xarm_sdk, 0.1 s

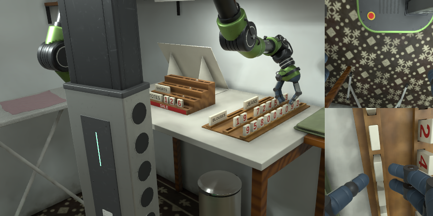R 613 -323 935, 1 5 -100, 22 98 5, 25, tips 0 -22 145, 12 21 146, -12 20 147. L 92 221 773, 2 0 -100, -100 9 -3, 126, tips 0 75 145, 12 -74 147, -12 -74 147. Base. Camera -772 -704 1398, 75 57 -33, 59 -81 -7
right.set_servo_cartesian([613.5, -322.9, 935.2, 177.2, -0.1, 167.6])
right.set_gripper_position(169)
right.move_thumb(0.0, -21.6, 145.4)
right.move_index(11.5, 20.6, 146.4)
right.move_middle(-11.5, 20.5, 147.0)
left.set_servo_cartesian([91.9, 220.9, 772.9, -178.6, -0.1, -95.4])
left.set_gripper_position(850)
left.move_thumb(0.0, 75.2, 145.4)
left.move_index(11.5, -74.1, 146.5)
left.move_middle(-11.5, -74.1, 146.5)
base.move(0.0, 0.0, 0.0)

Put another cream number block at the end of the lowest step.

right.set_servo_cartesian([611.7, -321.7, 918.3, 177.2, -0.2, 167.1])
right.set_gripper_position(115)
right.move_thumb(0.0, -17.1, 145.4)
right.move_index(11.5, 16.6, 146.4)
right.move_middle(-11.5, 15.0, 147.0)
left.set_servo_cartesian([92.0, 220.7, 773.0, -178.6, -0.2, -95.4])
